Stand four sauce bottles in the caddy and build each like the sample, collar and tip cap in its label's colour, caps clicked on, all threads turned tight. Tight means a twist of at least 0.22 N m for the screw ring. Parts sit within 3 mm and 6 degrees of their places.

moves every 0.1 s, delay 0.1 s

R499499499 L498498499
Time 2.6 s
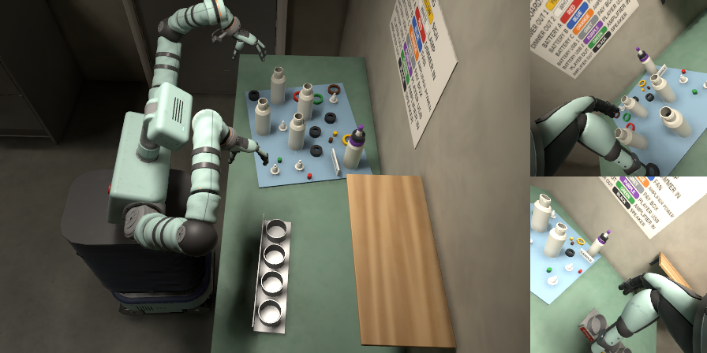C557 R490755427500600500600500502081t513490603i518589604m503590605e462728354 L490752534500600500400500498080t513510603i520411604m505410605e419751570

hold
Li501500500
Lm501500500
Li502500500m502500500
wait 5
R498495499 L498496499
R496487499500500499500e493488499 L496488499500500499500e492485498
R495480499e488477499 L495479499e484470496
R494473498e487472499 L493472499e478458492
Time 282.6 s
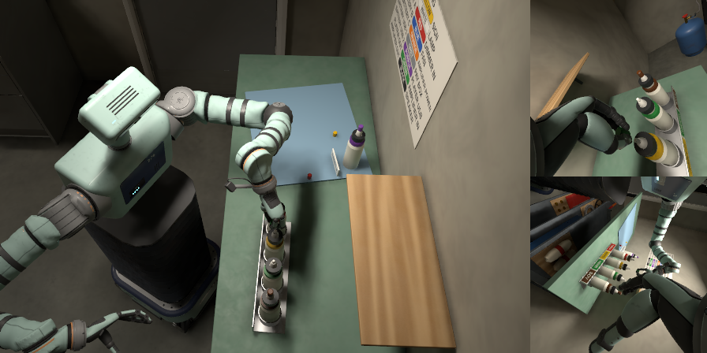C557 R424768306576553462545500590081t513490603i518589604m503590605e317760328 L507763375500600501439499579006t513471604i520455605m505450605e511749457

L503512458498497499500
L503514472498497499500
L502514486499498499500
L501508495
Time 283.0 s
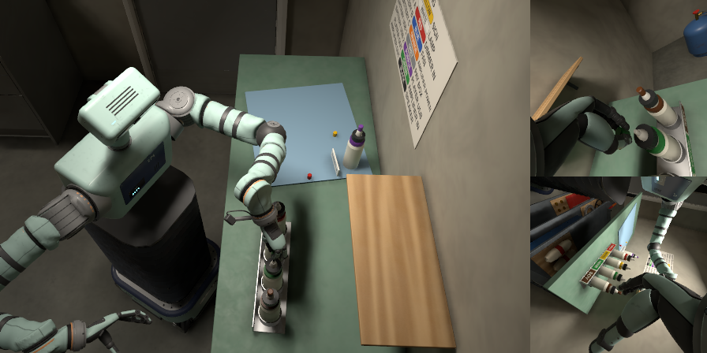C557 R424768306576553462545500590081t513490603i518589604m503590605e317760328 L508769359500600501435499576006t513471604i520455605m505450605e506752446

L499502500
hold
hold
hold
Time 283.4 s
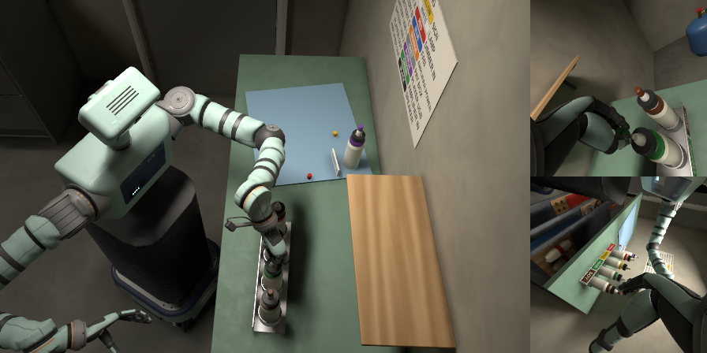C557 R424768306576553462544500590081t513490603i518589604m503590605e317760328 L508770359500600501435500576006t513471604i520455605m505450605e506752445

L497499500
L496499499t499487496i499503499m499510495
L497501500
L499503501
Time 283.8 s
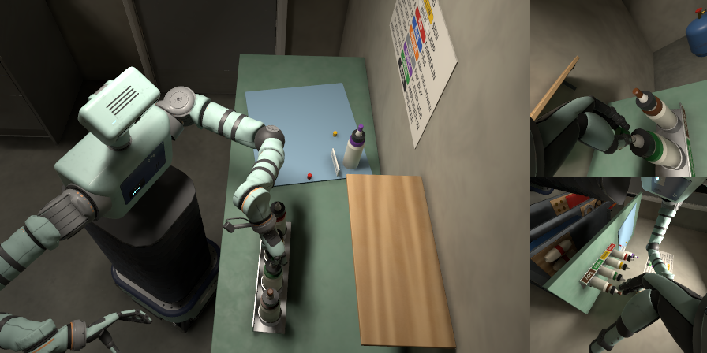C557 R424768306576553462544500590081t513490603i518589604m503590605e317760328 L507771358500600501435500576006t513471604i520455605m504451605e506753445

L499504502
L499504502
L500504502
L500504502
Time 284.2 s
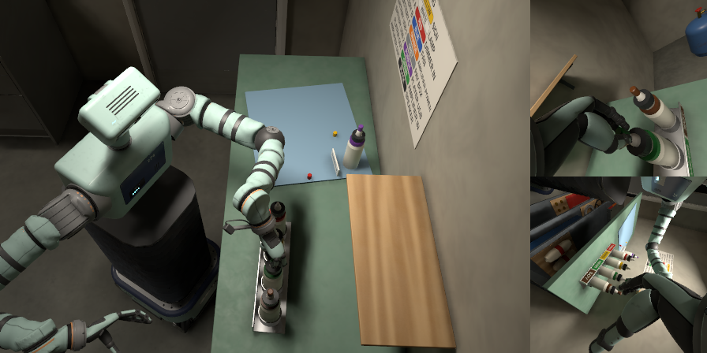C557 R424768306576553462544500590081t513490603i518589604m503590605e317760328 L507774358500600500435500576006t513471604i520455605m504451605e506754445

L500503501
L500502501
L499501502
L499500502t498487496
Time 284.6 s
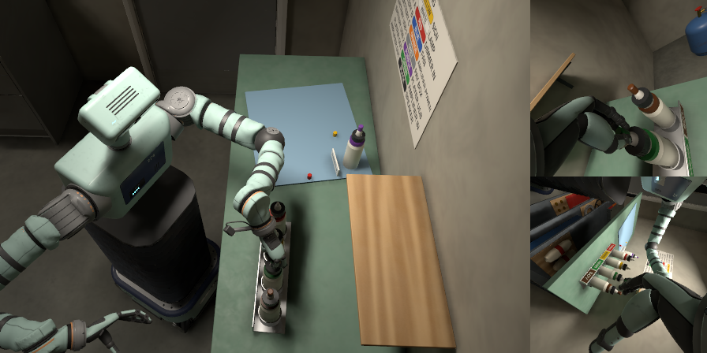C557 R424768306576553462544500590081t513490603i518589604m503590605e317760328 L507775358500600501435500576006t513471604i520455605m504451605e506755445

hold
hold
hold
Lt498492497i499501500m501508496
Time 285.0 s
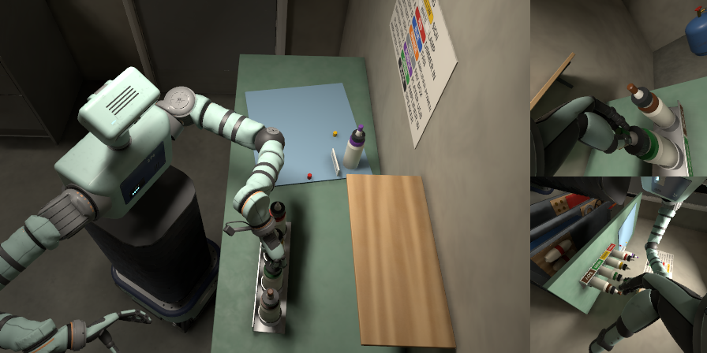C557 R424768306576553462544500590081t513490603i518589604m503590605e317760328 L507775358500600501435500576006t512471605i520455605m504451605e506755445

hold
L500499502t498491497
Lm499507497
hold
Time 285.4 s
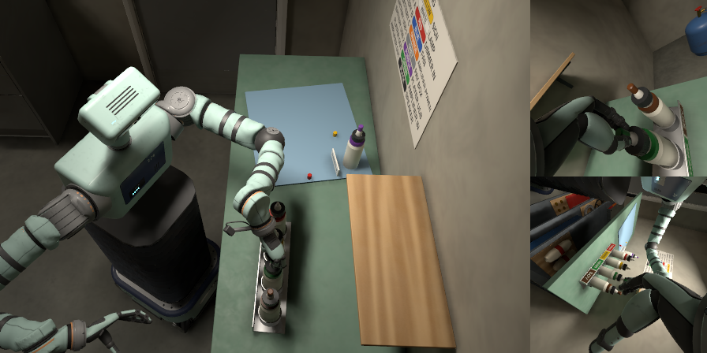C557 R424768306576553462544500590081t513490603i518589604m503590605e317760328 L508775358500600501435500576007t511473605i520455605m506451605e506755445

hold
Lt500494498m500504498
Lt500499500i501500500m501501500
Lt500501500i500499500m501499500
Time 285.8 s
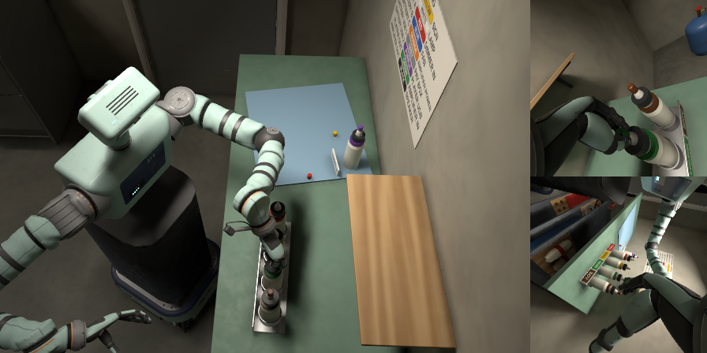C557 R424768306576553462544500590081t513490603i518589604m503590605e317760328 L507775358500600501435500576008t511473604i520455605m505450605e506755445

Lt500502500i500498500m500499500
Lt500502500i500497500m500498500
L499498502t500503500i500496500m500498500
Lt501505500i500491500m500494500
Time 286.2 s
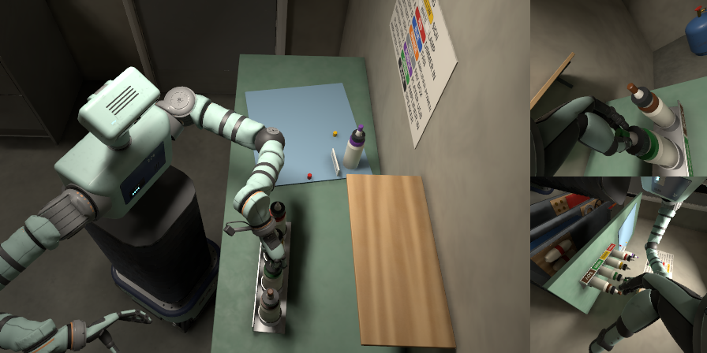C557 R424768306576553462544500590081t513490603i518589604m503590605e317760328 L507775358500600501435500576014t511476605i520451605m505447605e506755445

Lt501503500m500496500
Li500494500m500497500
Lt501500500
hold
hold
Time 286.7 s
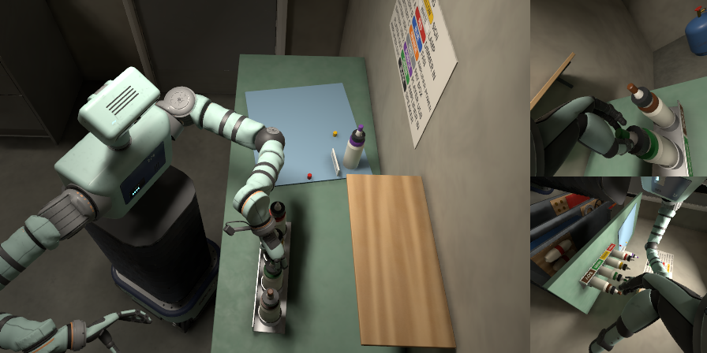C557 R424768306576553462544500590081t513490603i518589604m503590605e317760328 L507775358500600501435500576022t513478605i520444605m505444605e506755445

L500496501
L500490502
L501487501
L503487498
L505490495
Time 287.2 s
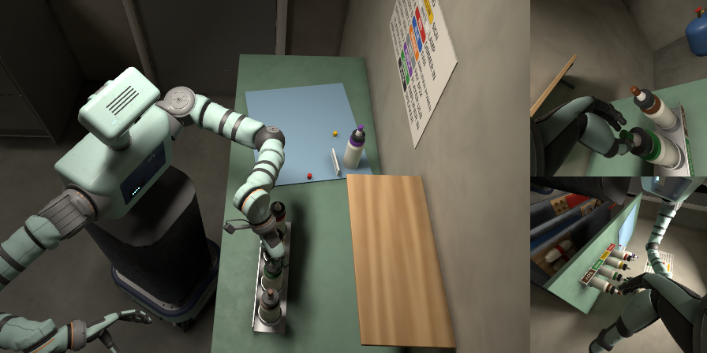C557 R424768306576553462544500590081t513490603i518589604m503590605e317760328 L508772358500600501435500576022t513478605i520444605m505444605e506753444

L507495494
L506498496
L503499499
hold
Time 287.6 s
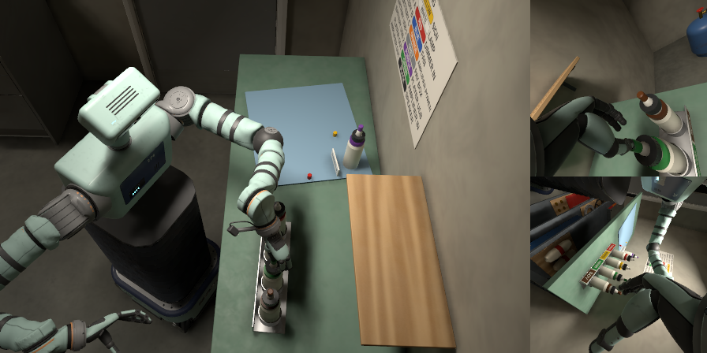C557 R424768306576553462545500590081t513490603i518589604m503590605e317760328 L511770355500600501435499576022t513478605i520444605m505444605e505752442

hold
hold
L500499502
L500500503
L500502503
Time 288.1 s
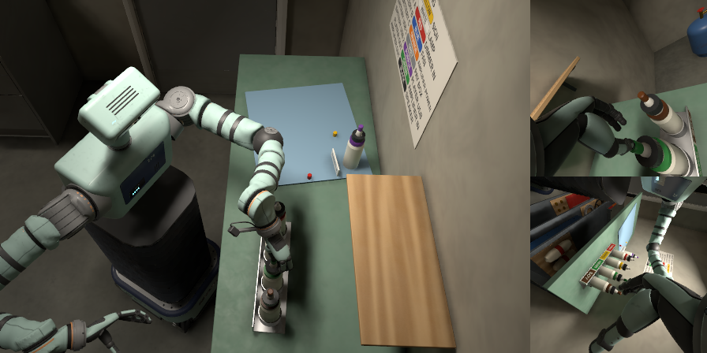C557 R424768306576553462544500590081t513490603i518589604m503590605e317760328 L511770355500600501435500576022t513478605i520444605m505444605e505752443

L500504502
L500506502
L500508502
L501509501
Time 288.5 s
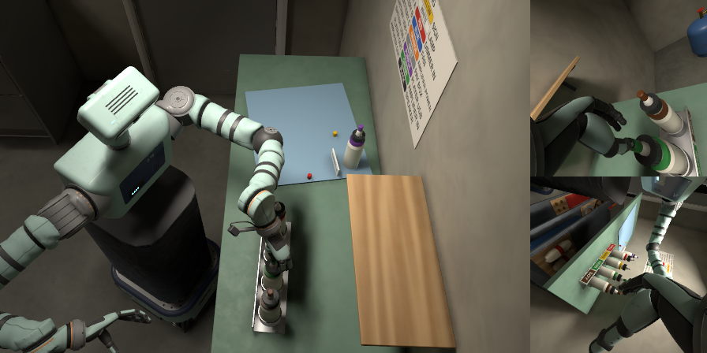C557 R424768307576553462544500590081t513490603i518589604m503590605e317760327 L510771356500600500435500576021t513477604i520444605m505444605e505753443

hold
L502509501
Lt499503501
hold
hold
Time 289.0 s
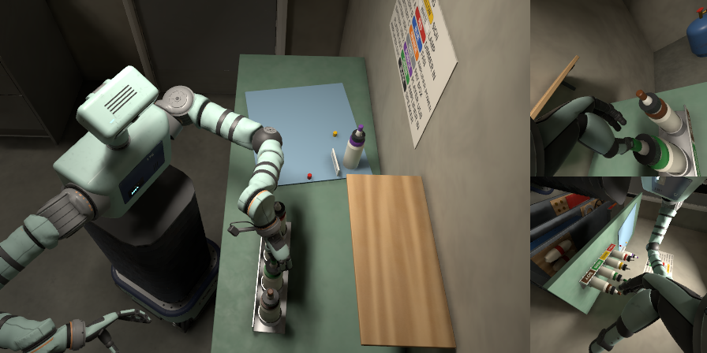C557 R424768307576553462544500590081t513490603i518589604m503590605e317760327 L510771356500600501435499576020t513477604i520444605m505444605e505753443

L502507501
L502504501t499504501
L501502501
L501500502
L500497502
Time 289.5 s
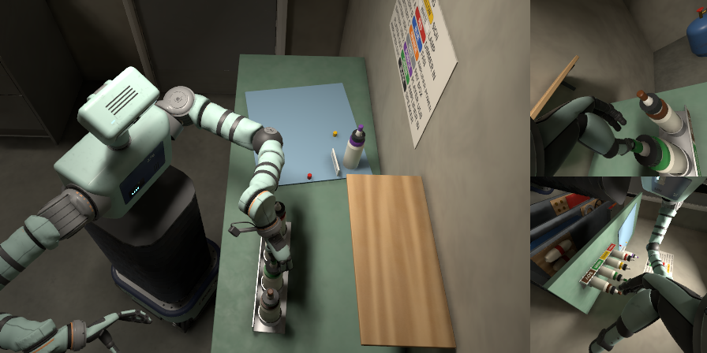C557 R424768306576553462544500590081t513490603i518589604m503590605e317760327 L511771355500600501435499576022t513479604i520444605m505444605e505752443

L499496502
hold
Lt500499500
Lt500498500
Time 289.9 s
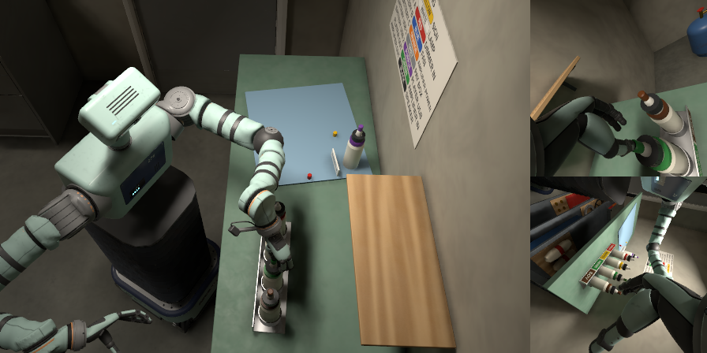C557 R424768306576553462544500590081t513490603i518589604m503590605e317760328 L511770355500600501435500576024t512480605i520444605m505444605e505752443

hold
L501497504t500503500i500495500m500495500
L503492509499500500500
L507489519
L512492534i500499500e511505526
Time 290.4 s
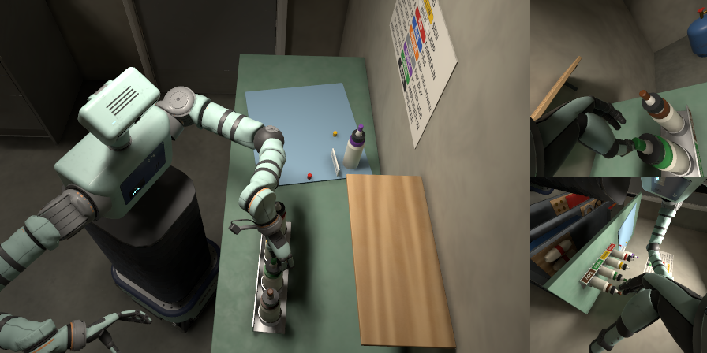C557 R424768306576553462544500590081t513490603i518589604m503590605e317760328 L512768358501600500435501576029t512482605i520439605m505439605e507751447

L516497545500499501500
L517501550
L517503552
L516505553501499500500
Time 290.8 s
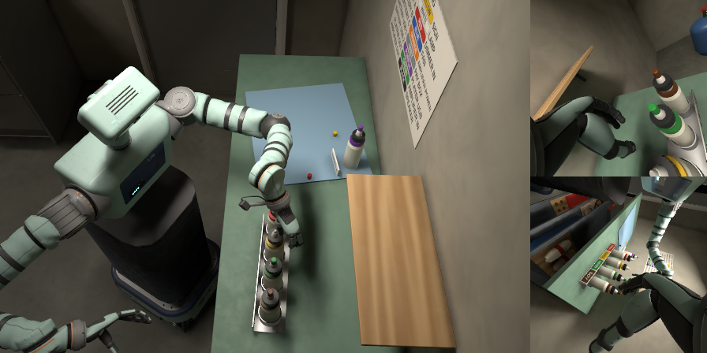C557 R424768307576553462544500590081t513490603i518589604m503590605e317760328 L519768377500600499434501576031t512482605i520439605m505439605e513755466

L516507553
L516508552e500511548
L515510552501499501500e496512548
L515511552e492509550
